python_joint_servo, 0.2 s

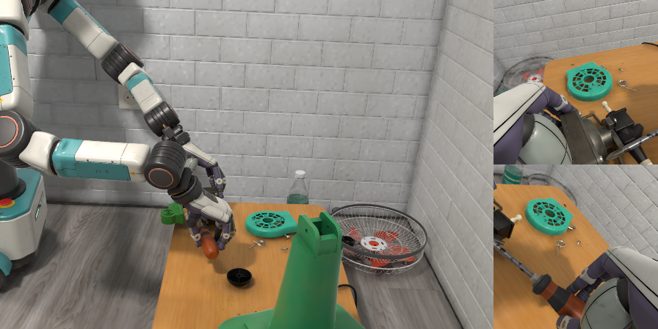R joints 29 43 15 78 58 -62 -31, 575 -530 338, -6 1 -100, 99 13 -5, 26, tips 16 24 122, 22 65 123, 4 66 122, -12 65 119, -27 62 108. L joints 75 -13 -87 61 12 -53 101, 590 -307 331, -6 -47 -88, -100 -1 7, 72, tips 15 -4 123, 21 -92 122, 4 -91 123, -12 -90 120, -28 -85 106. Torso joints 7. Camera 435 -1469 951, 20 89 -41, 98 -20 4
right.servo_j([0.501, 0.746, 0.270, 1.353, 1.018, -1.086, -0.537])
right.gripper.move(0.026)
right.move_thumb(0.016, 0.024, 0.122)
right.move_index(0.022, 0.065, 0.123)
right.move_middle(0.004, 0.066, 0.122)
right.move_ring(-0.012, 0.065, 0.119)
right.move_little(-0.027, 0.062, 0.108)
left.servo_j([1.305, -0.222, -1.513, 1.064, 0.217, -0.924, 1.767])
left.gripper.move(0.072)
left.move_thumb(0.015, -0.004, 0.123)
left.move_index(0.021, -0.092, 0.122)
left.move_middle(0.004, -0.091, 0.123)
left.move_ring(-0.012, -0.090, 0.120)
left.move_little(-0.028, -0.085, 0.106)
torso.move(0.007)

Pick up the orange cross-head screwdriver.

right.servo_j([0.497, 0.744, 0.271, 1.367, 1.005, -1.086, -0.514])
right.gripper.move(0.012)
right.move_thumb(0.021, 0.069, 0.097)
right.move_index(0.020, 0.034, 0.111)
right.move_middle(0.005, 0.056, 0.118)
right.move_ring(-0.011, 0.059, 0.118)
right.move_little(-0.027, 0.063, 0.108)
left.servo_j([1.298, -0.224, -1.520, 1.060, 0.203, -0.921, 1.776])
left.gripper.move(0.058)
left.move_thumb(0.016, -0.052, 0.109)
left.move_index(0.020, -0.060, 0.121)
left.move_middle(0.005, -0.075, 0.121)
left.move_ring(-0.012, -0.083, 0.120)
